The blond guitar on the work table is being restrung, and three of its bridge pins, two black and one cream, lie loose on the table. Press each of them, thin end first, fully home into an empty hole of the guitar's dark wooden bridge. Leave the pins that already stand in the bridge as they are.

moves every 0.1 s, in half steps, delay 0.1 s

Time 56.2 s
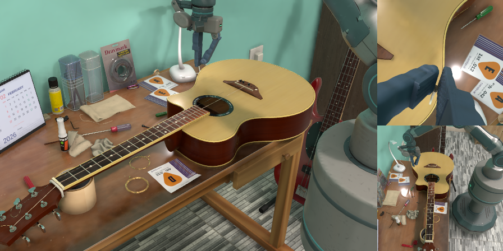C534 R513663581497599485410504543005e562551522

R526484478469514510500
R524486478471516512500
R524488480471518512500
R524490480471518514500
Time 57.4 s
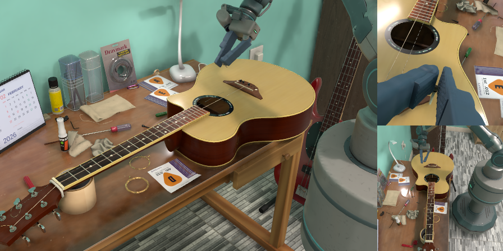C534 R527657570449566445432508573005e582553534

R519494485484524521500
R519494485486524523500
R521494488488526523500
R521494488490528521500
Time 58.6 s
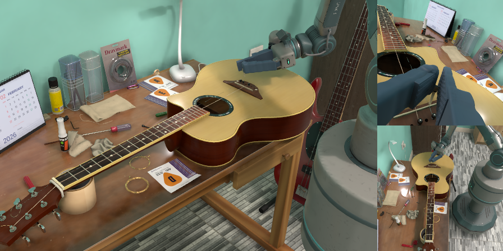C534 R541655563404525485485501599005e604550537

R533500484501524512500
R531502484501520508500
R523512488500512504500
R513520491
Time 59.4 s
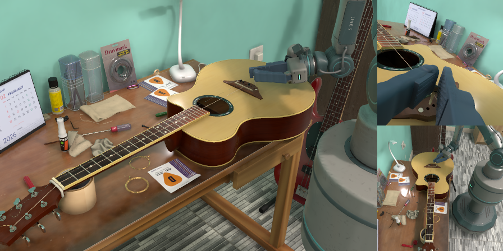C534 R549658559402517503503500600005e612553539

R498502498
R498508498
R498512498
R500510498
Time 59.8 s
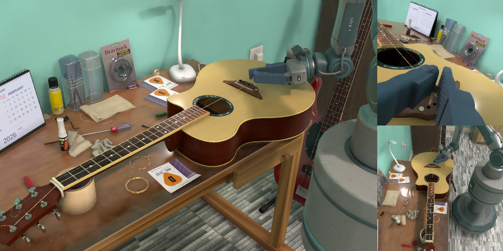C534 R549660559402517502502500600005e612554540

R500504498
R500500498
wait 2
R498500498
R494504498
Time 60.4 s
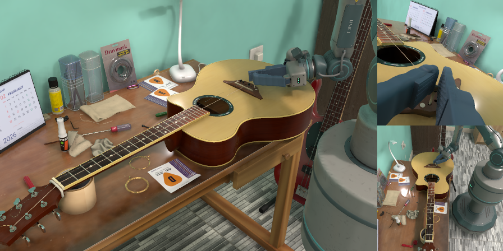C534 R549661559402517502502500600005e612556541

R496506500
R498506498
R502504498
R504504498
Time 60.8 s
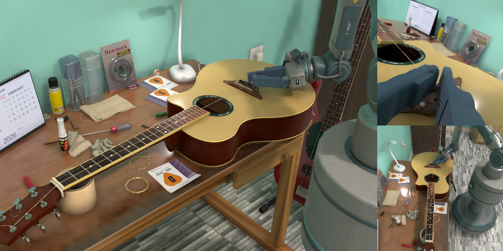C534 R548662560402517502502500600005e612557541

R506504498
R504504498
hold
hold
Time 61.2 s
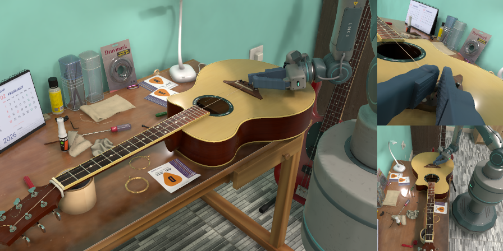C534 R549664559401517502502500600004e612559542

hold
R502498498500500500510
hold
hold
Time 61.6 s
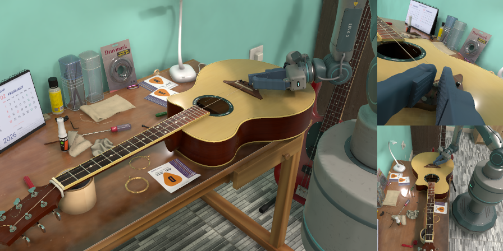C534 R549664559401517502502500600015e612559542

hold
hold
hold
R500486496501500490500
R502476494501500480500
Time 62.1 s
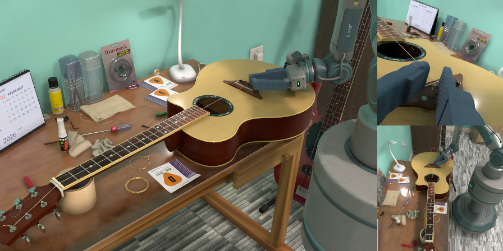C534 R549664559402518502502500600016e612559542

R505478486501500480500
R507492482499500484500
R505508488
R502518494500500496500
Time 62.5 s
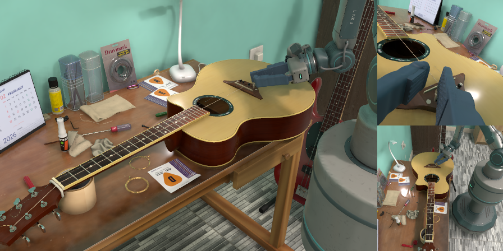C534 R550661557405530502502500600016e612549536

R500522498
R500518496
R500520496
R498518498
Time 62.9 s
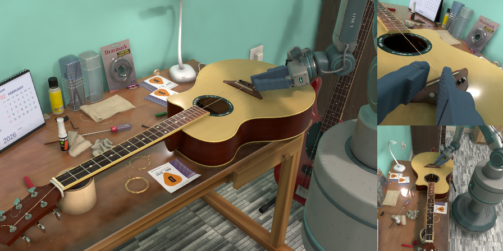C534 R551664557405530502502500600016e612551537

hold
hold
R496498498
R496480498500500496517
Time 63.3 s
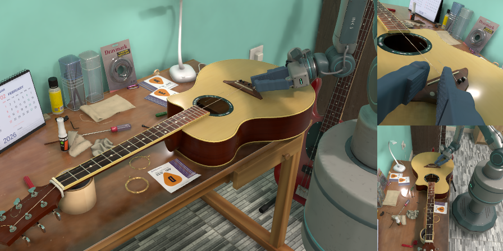C534 R551665557404529502502499600016e612552538

R494452496502498498500
R491432491508492499500
R467436484522472498500
R442450478536452497500
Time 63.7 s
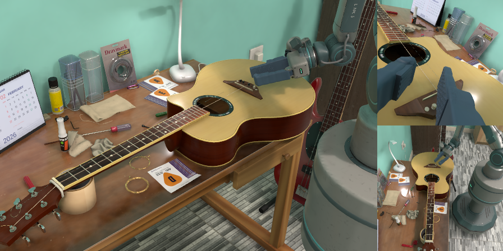C534 R549655556405532499498495600033e611544532

R428472475546440497500
R428486475552436500500
R434496475552434502500
R438500475552432504500
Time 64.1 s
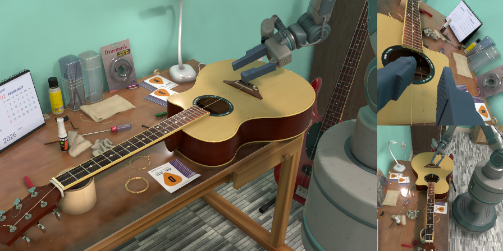C534 R534650552413539471456463582033e599540528

R442504476550432508500
R443504478549430510500
R447504480549430512500
R447502480547428514500
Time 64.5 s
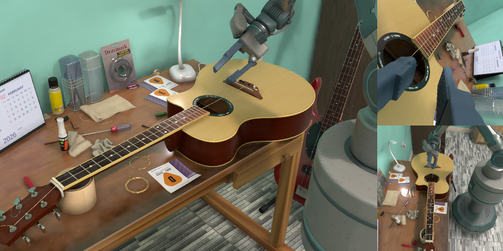C534 R521651548432551447428438532033e586542527

R449504482545426515500
R449504484545426517500
R451504484543426519500
R453502484541426519500
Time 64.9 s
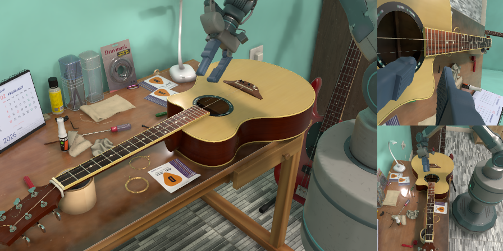C534 R511653545458565436435430471033e573545524

R451504486539424517500
R451504486537422519500
R449504486535422519500
R449502488533422518500
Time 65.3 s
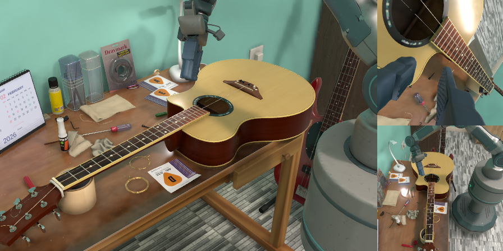C534 R500654542485579440476438425033e560548519

R447502488533422518500
R445504490531422516500
R441504490529420516500
R439508489529418514500
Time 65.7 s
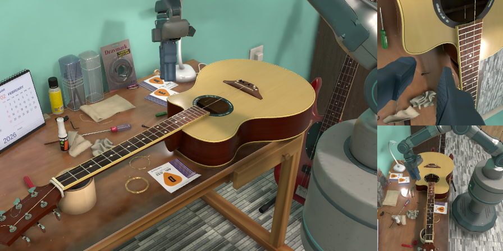C534 R488655540505590457531458415033e549551511

R444524492527422514500
R452544494525426512500
R468568500525428510500
R480582501523434508500
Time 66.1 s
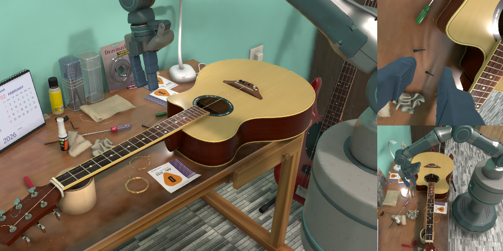C534 R477662539515597481577477440033e538555503

R492590501514458505500
R500590502506484502500
R502574502502498502500
R502552498
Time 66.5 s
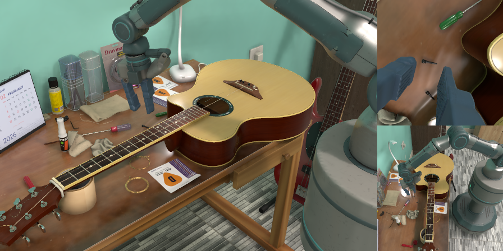C534 R475679540516599493590483461033e532563501

R502526498
hold
hold
hold
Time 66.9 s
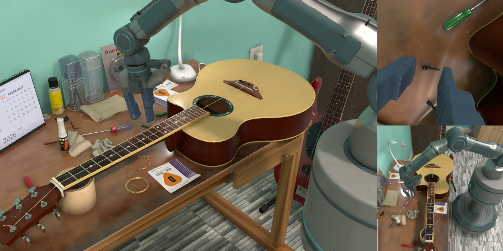C534 R475687539515599494590484460033e531567502

hold
hold
R504496500
R506496502
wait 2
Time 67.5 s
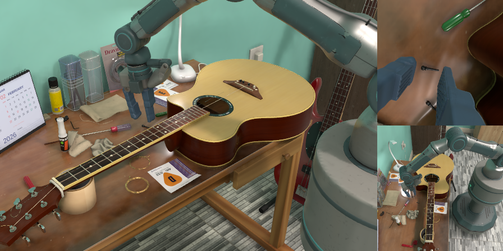C534 R475687540515599494590484460033e531566502

hold
R502504496
R504514494
R504524494500498500500
R504528496
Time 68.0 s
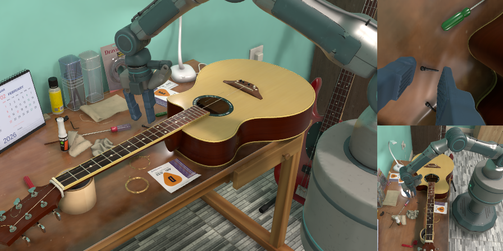C534 R475688539515599494590484460033e531567502

R504522496
R504514498
R502506500
hold
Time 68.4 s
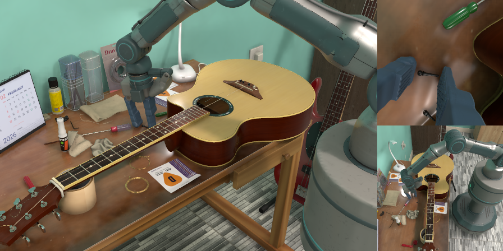C534 R476694538515599494590484461033e530570503

R502502500
R502502500500500500494
hold
hold
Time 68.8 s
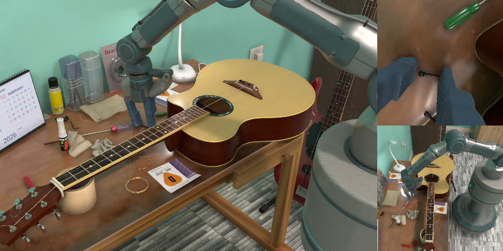C534 R476694539514599494591484461028e530570503

R504498500500500500497
hold
hold
R502498498500500500496
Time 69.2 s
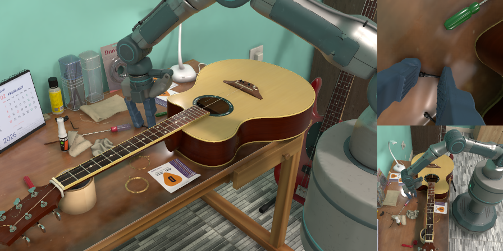C534 R476694539514599494591484461027e530570503

R502498498500500500508
hold
hold
hold
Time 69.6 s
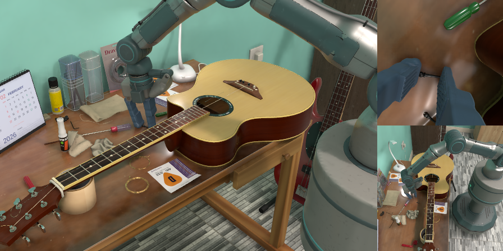C534 R476694539515599494591484461027e530570503

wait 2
R502474500
R502446500500502500500
R502416500502508500500
R504404498504518498500
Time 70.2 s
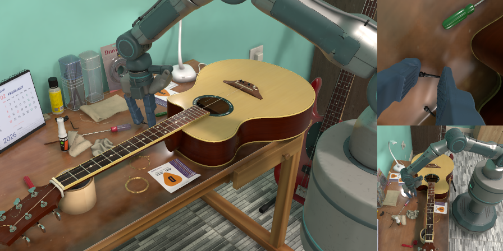C534 R476691539514599494591484461027e531566502

R502404498508544499500
R502414500510568499500
R506426504512580499500
R509434509514584499500
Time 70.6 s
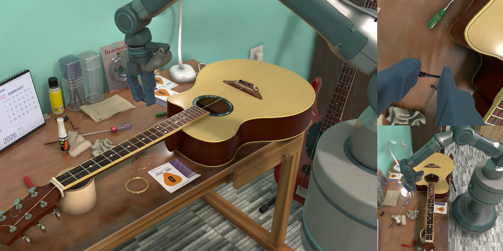C534 R476670538513599495574487435027e536555498

R517446519514586499500
R524458530514588501500
R531472540514592503500
R535482545514594503500
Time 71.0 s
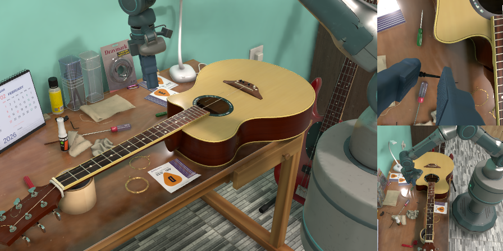C534 R479659542512599498521495402027e541548498

R533488543514594503500
R531492542514592503500
R531494540514592503500
R533496541514592503500
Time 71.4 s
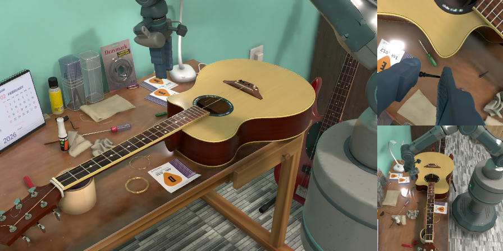C534 R484657550510600500462504407027e546545501

R531496538514590505500
R529498538512588507500
R531498540512590507500
R531498540512594507500
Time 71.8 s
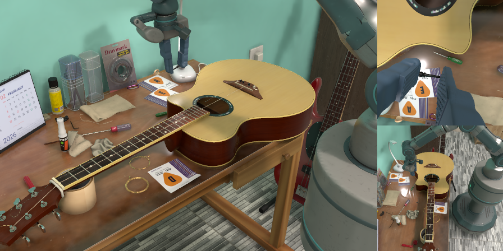C534 R492656560508600504410509458027e549543504

R531496540512594507500
R531496540511592509500
R531496542511592509500
R533496543511594509500
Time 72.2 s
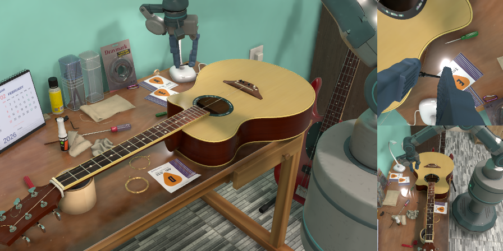C534 R497656567508600506402506517027e553543507

R533498543511592509500
R535498543511590511500
R535498545511588511500
R537498547511588513500
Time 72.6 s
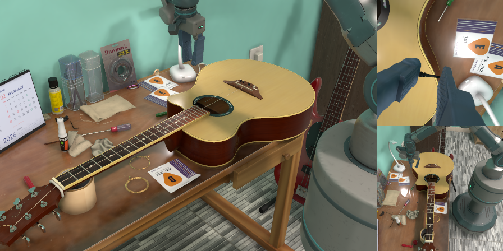C534 R505656578506599510441496580027e556543510

R536506549511588513500
R537518547509584513500
R527534536507574511500
R518544525507562509500
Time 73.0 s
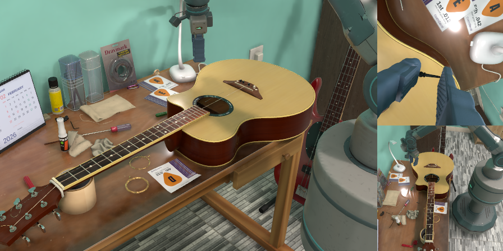C534 R512658587505599513493487599027e560544515

R509544513506542506500
R506538504504522504500
R502520500502508502500
R502506498
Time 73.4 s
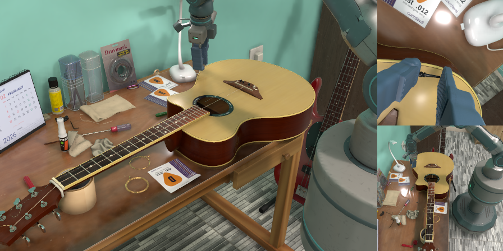C534 R515667591506599515532484593027e559549519

hold
hold
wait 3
R498498496
hold
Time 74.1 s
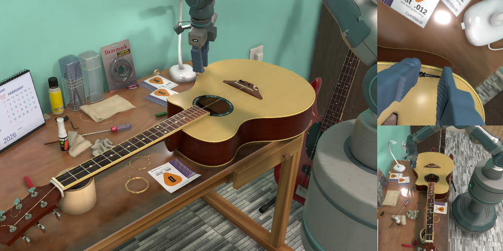C534 R515669591505599515534484593027e559549519

hold
hold
R502504500500504500500
R502512500500506500500
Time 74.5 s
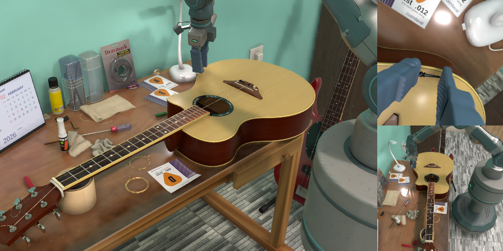C534 R515669591505599515534484593027e559549519

R502512500
R502506500
R502502500
R500502498
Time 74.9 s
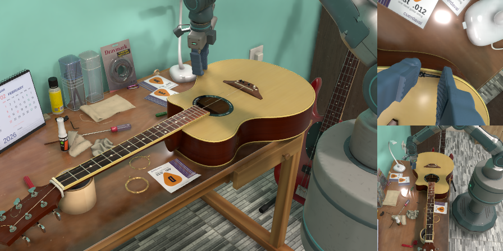C534 R515671591506599515537484592027e558551520

hold
R500498498500500500510
R502498498500500500506
hold
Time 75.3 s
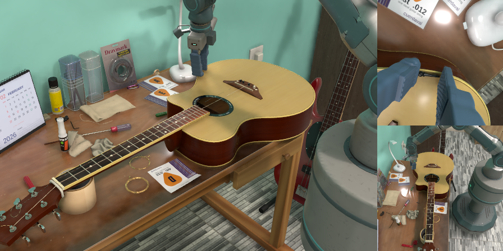C534 R515672592506599515536484592033e558551520

hold
hold
hold
R500486500500496500500
R500474498500488498482
